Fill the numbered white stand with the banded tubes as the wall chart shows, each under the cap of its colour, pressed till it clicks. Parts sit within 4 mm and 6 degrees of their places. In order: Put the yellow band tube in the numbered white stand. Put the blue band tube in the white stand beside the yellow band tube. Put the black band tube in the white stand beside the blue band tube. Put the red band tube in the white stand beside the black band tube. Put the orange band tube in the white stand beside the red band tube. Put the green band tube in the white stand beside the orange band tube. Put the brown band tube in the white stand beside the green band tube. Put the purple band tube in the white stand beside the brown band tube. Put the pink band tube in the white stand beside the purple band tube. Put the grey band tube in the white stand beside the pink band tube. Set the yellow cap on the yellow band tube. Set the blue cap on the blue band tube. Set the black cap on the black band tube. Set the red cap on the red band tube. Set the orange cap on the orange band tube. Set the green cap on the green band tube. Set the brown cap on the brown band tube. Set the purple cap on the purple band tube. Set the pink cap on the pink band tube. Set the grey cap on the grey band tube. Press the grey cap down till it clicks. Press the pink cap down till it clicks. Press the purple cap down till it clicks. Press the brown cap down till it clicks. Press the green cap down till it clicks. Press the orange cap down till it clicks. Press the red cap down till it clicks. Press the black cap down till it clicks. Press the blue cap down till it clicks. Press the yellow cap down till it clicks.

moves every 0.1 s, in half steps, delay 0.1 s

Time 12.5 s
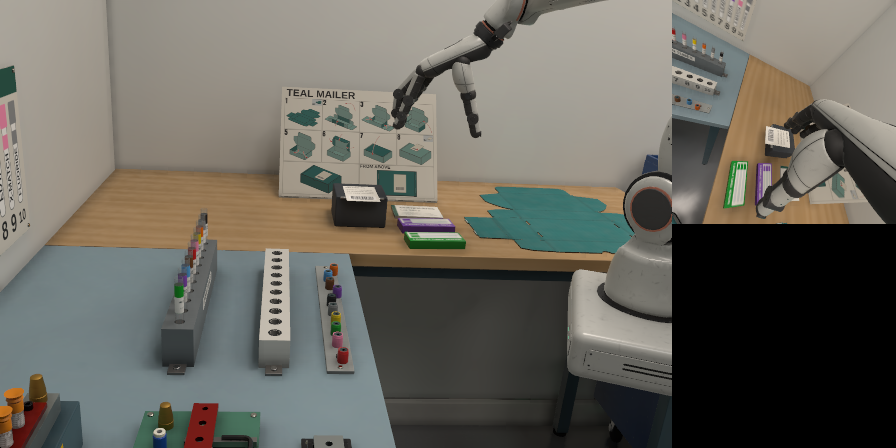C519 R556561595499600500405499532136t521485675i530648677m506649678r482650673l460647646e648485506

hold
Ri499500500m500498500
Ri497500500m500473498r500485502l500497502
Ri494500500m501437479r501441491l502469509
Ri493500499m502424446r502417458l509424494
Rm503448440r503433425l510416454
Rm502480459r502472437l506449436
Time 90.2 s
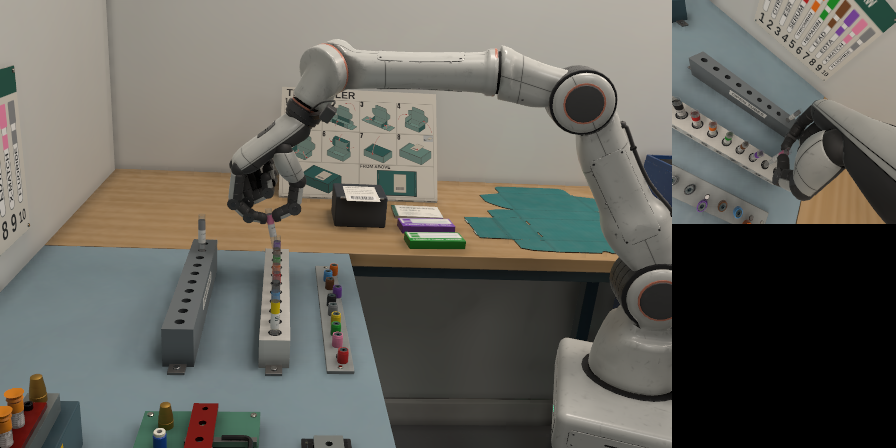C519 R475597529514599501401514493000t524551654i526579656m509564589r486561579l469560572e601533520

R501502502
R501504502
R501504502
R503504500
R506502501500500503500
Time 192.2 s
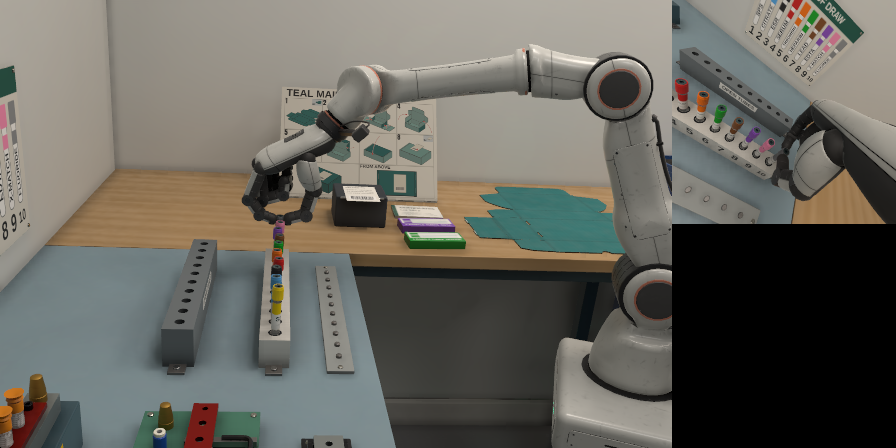C519 R479601538495600500400495492002t525550654i526582656m509564589r486560580l469559573e614527520

Rt500499500i500501500
Rt500499500i500502500
Rt500498499i500502500
R503498500t500497500i499503500
R503484500t500494500i499506500m500499506r500499502l500499502
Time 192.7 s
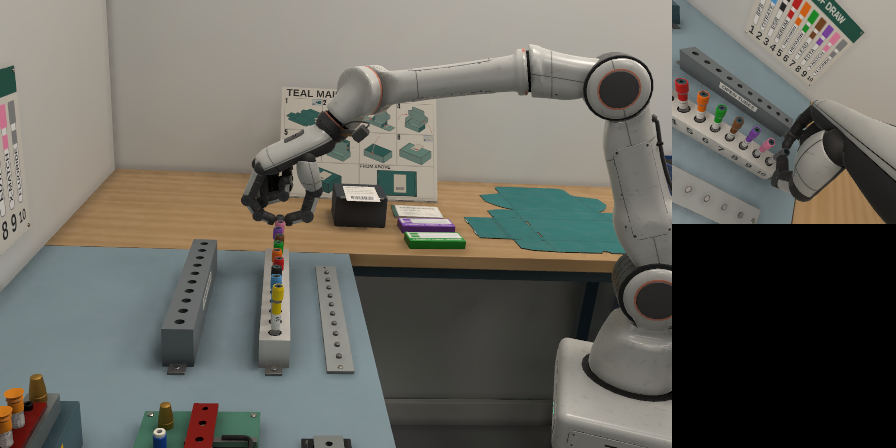C519 R479601538495600500400495492005t525548655i526584656m509564589r486560580l469559573e614527520

R501470502t500497500m500499508r500497509l501497508
R501464502500502500500m500500508l500499506
R501470502m500500508r500499504l500499503
R500480500m500499507r500500503l500500502
Rm500500503r500500503
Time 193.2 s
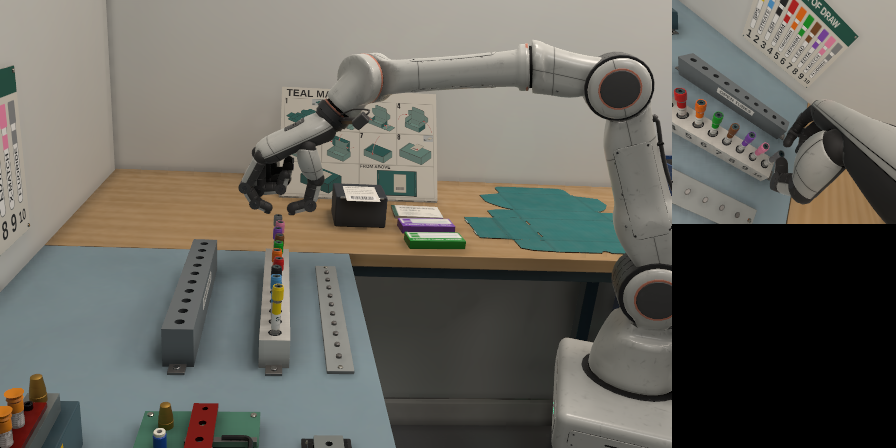C519 R479595538495600500400495493012t525544654i525590656m509563599r486557588l469557579e615527520

Rm500500503l501500502
Rt500503500i501497500r500500504l501499504
Rt500505500i501495500
hold
Rt500503500i500495500
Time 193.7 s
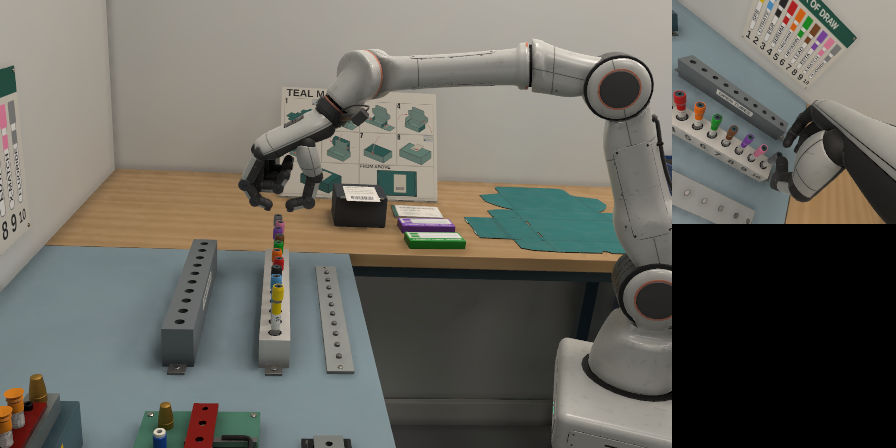C519 R479594538495600500400495493007t525546654i525588657m509562605r486557594l470556584e614527520

Ri500495500
Rt499502500i500495500
Rt500503500i501495500
Rt500503500i501495500
Rt500504500i500495500
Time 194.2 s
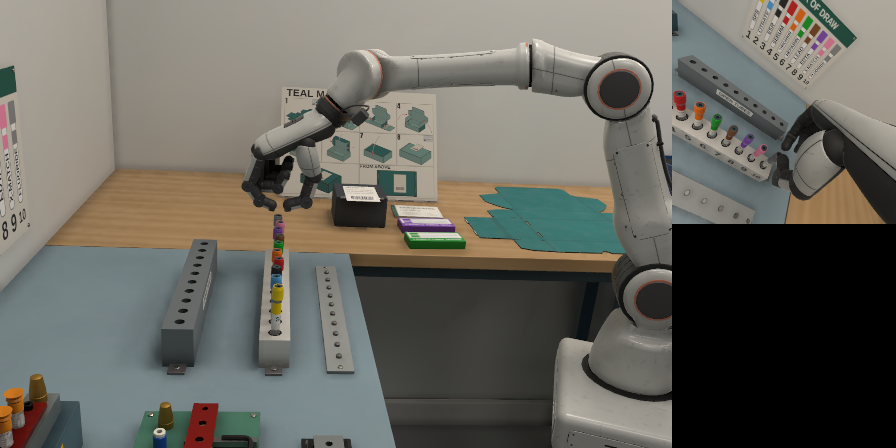C519 R479594538495600500400495493000t524550655i526581657m509562605r486557594l470556584e614527520

Rt500504500i500495500
Rt500504500
Rt500504500
Rt500504500
Rt500502498i501496498r500500499
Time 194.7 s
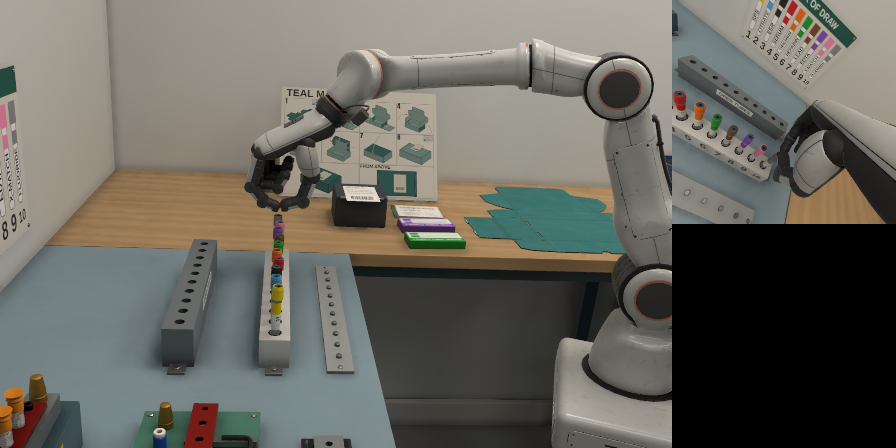C519 R479594538495600500400495493000t524556655i526575657m509562605r486557594l470556584e614527520

Rt500504497i501494497m500500495r500500496l501500496
Rt500501499i500496498
Ri500498499m500500495r500500496l501501496
R503500500m500500496r500500496l500501497
R501506502r500501497
